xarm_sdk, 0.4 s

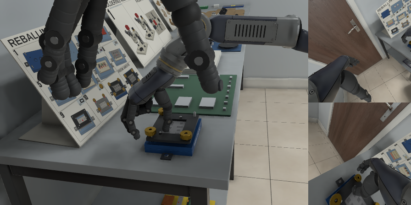R 484 -49 53, -2 1 -100, 91 42 -1, 50, tips 15 14 124, 24 79 126, 7 79 126, -10 40 66, -22 39 60. L 362 290 302, 0 0 -100, -100 0 0, 96, tips 15 12 123, 21 -106 124, 4 -106 125, -13 -107 122, -28 -104 102. Base. Camera 272 521 390, 30 -86 -41, -95 -29 -9
right.set_servo_cartesian([484.0, -48.6, 53.1, -179.3, -0.8, 115.1])
right.set_gripper_position(446)
right.move_thumb(14.7, 13.8, 124.3)
right.move_index(24.1, 79.4, 125.8)
right.move_middle(6.8, 79.1, 125.7)
right.move_ring(-9.8, 40.2, 65.8)
right.move_little(-21.5, 39.1, 59.8)
left.set_servo_cartesian([362.3, 289.6, 302.4, 179.9, 0.1, -90.0])
left.set_gripper_position(850)
left.move_thumb(15.0, 12.0, 123.1)
left.move_index(21.1, -105.7, 124.2)
left.move_middle(4.0, -106.2, 125.3)
left.move_ring(-12.5, -106.9, 121.5)
left.move_little(-28.1, -104.4, 102.2)
base.move(0.0, 0.0, 0.0)

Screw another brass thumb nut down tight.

right.set_servo_cartesian([472.8, -47.7, 54.1, -179.7, 0.2, 149.7])
right.set_gripper_position(452)
right.move_thumb(14.7, 13.9, 124.3)
right.move_index(24.1, 79.5, 125.9)
right.move_middle(6.8, 79.3, 125.7)
right.move_ring(-9.9, 39.7, 65.1)
right.move_little(-21.2, 39.2, 59.2)
left.set_servo_cartesian([362.8, 289.7, 302.2, 179.9, 0.1, -90.0])
base.move(0.0, -0.1, 0.0)
